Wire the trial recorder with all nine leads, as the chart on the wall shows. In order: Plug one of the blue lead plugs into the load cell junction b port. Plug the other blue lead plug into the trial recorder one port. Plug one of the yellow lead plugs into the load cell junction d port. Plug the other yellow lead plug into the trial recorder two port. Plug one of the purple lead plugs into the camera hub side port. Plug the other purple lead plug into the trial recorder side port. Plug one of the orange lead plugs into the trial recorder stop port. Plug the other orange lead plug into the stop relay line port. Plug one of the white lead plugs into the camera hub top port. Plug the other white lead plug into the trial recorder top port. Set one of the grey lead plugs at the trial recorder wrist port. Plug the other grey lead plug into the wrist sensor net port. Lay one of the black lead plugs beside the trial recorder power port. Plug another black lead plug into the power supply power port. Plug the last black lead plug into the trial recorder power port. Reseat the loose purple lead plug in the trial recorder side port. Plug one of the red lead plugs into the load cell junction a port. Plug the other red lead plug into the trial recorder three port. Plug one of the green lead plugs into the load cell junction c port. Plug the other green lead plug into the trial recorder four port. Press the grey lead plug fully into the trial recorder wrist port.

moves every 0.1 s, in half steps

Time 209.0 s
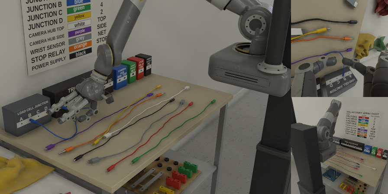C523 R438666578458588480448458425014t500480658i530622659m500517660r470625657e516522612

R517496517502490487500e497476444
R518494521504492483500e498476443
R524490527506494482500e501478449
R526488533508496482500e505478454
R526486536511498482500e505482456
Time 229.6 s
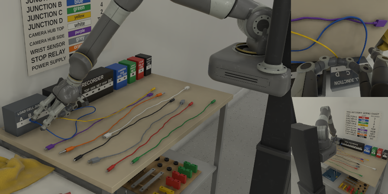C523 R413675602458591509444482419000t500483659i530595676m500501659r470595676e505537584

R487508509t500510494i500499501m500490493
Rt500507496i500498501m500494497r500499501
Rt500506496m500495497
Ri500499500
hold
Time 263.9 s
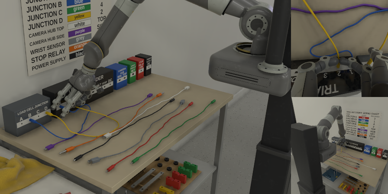C523 R425677632464593504446482418000t500485658i530595676m500508661r470595676e510535613

hold
R490496506500496500500t500514492i500501499m500478485r500501500
R487496509t500516490m500475482
R485496510501496502500t500517489m500475481
R481496511501496502500i500499500m500474481r500499500
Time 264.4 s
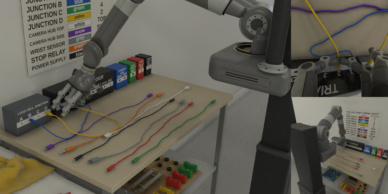C523 R425676632464593503447482417000t500485658i530595676m500508661r470596676e511536614

R479494513
R478494514
R481498511
R478496514
hold
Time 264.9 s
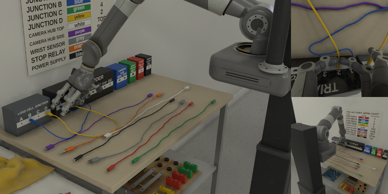C523 R424676633465593503447482417000t500486658i530594676m500509661r470595676e510537615

hold
R475496514
R473496515
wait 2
R487498506
R499498498
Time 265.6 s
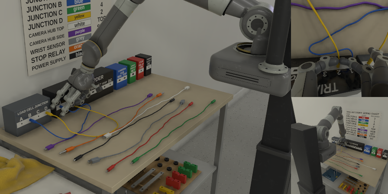C523 R424676633464593503447482417000t500486658i530594676m500509661r470595676e510536615

R500500497
R502500499
hold
hold
R500500497
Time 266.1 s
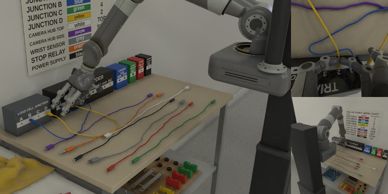C523 R424676633464593503448482416000t500486658i530594676m500509662r470595676e511536615

hold
hold
R499500498t500509495m500486491
R497500500t500500499m500499500
Rt500498500m500502500
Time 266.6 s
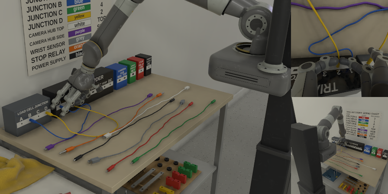C523 R424676633464593503448482416000t500485659i530594676m500508662r470595676e511536615

Rt500497500m500503500
R498500501t500496500m500505500
Rt500493500i500509496m500509500r500508496
Rt500493500i500519490m500507499r500519490
Rt500494500i500518490r500520488
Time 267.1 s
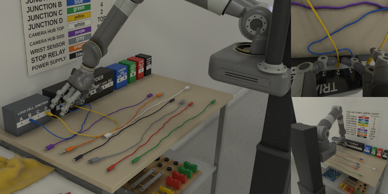C523 R424676633463593503448482416014t500479658i530603672m500516661r470603672e511536615

Rt500501500i500516489m500501499r500518488
Ri500513491r500512491
R504494499i500510493r500509493
R510482496t500502500i500506495
R528470499500506500500t500494500i500502498m500507500
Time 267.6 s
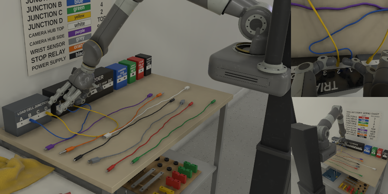C523 R425674632463593503448482416014t500480658i530623659m500517660r470623658e511534615

R554462504503520500500i500502498r500501499
R574466515504534502500r500501499
R586476532506544500500
R589486548507550499500
R587492555507552499500
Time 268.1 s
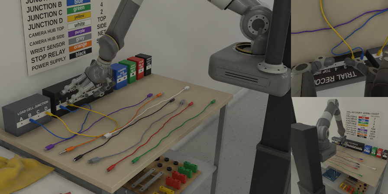C523 R444667639466592518424484437027t500474658i530624657m500524660r470625657e516519604

R585496556507550499500
R582500558509548498500
R582502561509550498500
R582504561509550495500
R581506563509548495500
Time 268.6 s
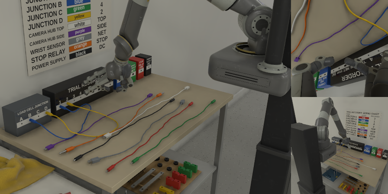C523 R468666656480591537403487478027t500474658i530624657m500524660r470625657e514519591

R578508565507548496500e475544447
R579512567506548495500e472554453
R578512565508548493500e470562460
R576512566508550493500e470572468
R574516568505550493500e469582479
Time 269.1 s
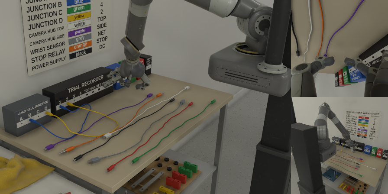C523 R490669674503589546403491523027t500474658i530624657m500524660r470625657e507533581

R570520566505548493500e471588494
R565524566505546493500
R549526553503536495500
R527524535503520497500
R510516518502506499500
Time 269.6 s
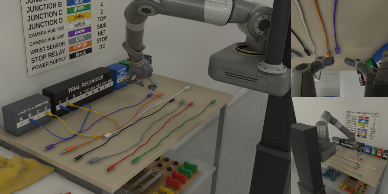C523 R504675690523587544417494556027t500474658i530624657m500524660r470625657e502552584

R502508506
R501502502
hold
hold
hold
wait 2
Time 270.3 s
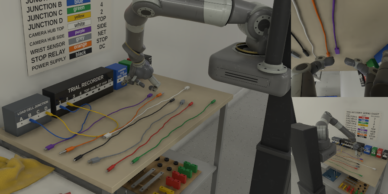C523 R505676690524587544417494556027t500474658i530624657m500524660r470625657e501553585

R502506499500496500500
R503512497500490500500
R506522498500484500500
R506530498500478500500
R506536498500480500500
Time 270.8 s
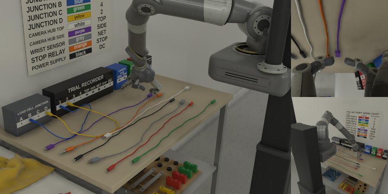C523 R506681690519586547411495546027t500474658i530624657m500524660r470625657e502551589

R503536497501488502500
R504530499
R502520499500498500500
R500508500
hold
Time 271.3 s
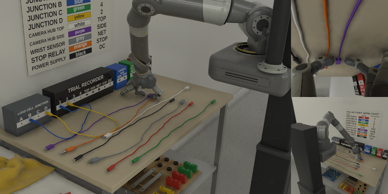C523 R506687690516586548409494540027t500474658i530625656m500524660r470625657e502553592

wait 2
Rt500499501
hold
Ri500499501
hold
Rt500504501m500495500
Rt500505500
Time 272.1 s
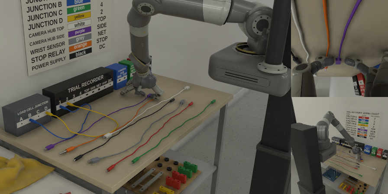C523 R506687690515586548409494541027t500474658i530625657m500524660r470625657e502552592

Rm500495500
Rt500504500m500495500
Rm500495500
Rt500503500m500495500
Rt500504500m500494500
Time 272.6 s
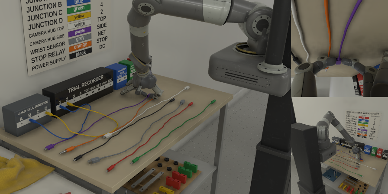C523 R506687690515586548409494540013t500479658i530625656m500515660r470625657e502552593

Rt500504500m500495500
Rt500504500m500494500
Rt500502499m500496498r500499501
Rt500506497i500495505m500490494r500495505
Rt500509495i500493506m500484490r500493506
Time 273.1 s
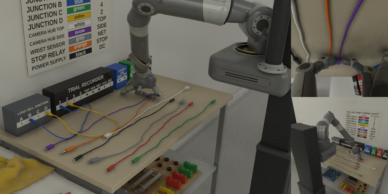C523 R506687690515586548409494540009t500481658i530625657m500513661r470624658e502552592

Rt500510495m500483490r500493506
R500502500i500493506r500491507
R502498499i500493506r500493505
R502494499t500511494i500492506
R503490500i500492506r500498501
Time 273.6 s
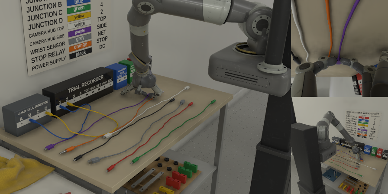C523 R506686690515586548409493540009t500480659i530620661m500512661r470608670e502551592

R503484500i500492506
R503478500i500492506r500502499
R500476500t500508496i500492505m500487493
R498478501t500506497i500492505m500491495r500503498
R498486501i500492505
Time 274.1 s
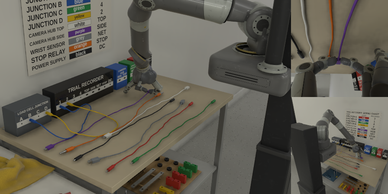C523 R506681690515586548409494540009t500480659i530608670m500512661r470606672e503547591

Ri500492505
R502500499i500492504r500503498
hold
hold
Ri500496501
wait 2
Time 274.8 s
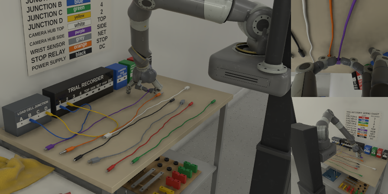C523 R506680690516586548409494540009t500480659i530595676m500512661r470605672e503547591

R498488501500496500500
R498476501500490500500
R495470504500476500500m500490495
R492468507500462500500
R489472509498454501500t500507496i500501500m500489494
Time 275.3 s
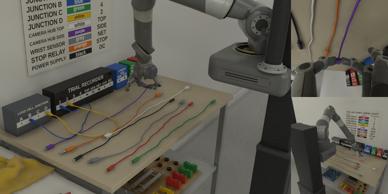C523 R505674690507586550403494524009t500480659i530594676m500512661r470605672e507535597

R488478510498450501500t500508496m500487493
R484482512501448502500t500509495m500486492
R481486511501448502500t500510495m500485491
R481492511498448501500t500511494m500483490
R481494514498448501500e577472605
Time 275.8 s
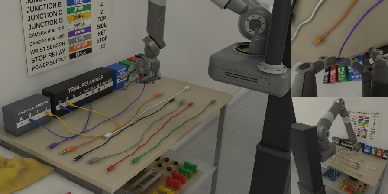C523 R500670693485586549402495480009t500480659i530595676m500512661r470605672e523519623

R480496517498448501500e579482601
R476500518498448501500
R472504519498446501500
R469508522497446503500
R464512529497448503500
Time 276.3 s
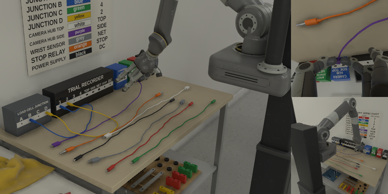C523 R492670697462586534427495432009t500480659i530595676m500512661r470605672e542518647

R458516534498454501500
R458520534498472501500
R462522530498488501500
R470518521
R481512514t500510494i500499500m500485491
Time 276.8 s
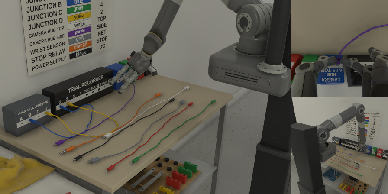C523 R481675705456586524445494417009t500480659i530595676m500512661r470605672e552529661

R491506505t500509495m500487492
R497502500t500506497i500499501m500491495r500502499
hold
R500500500
hold
hold
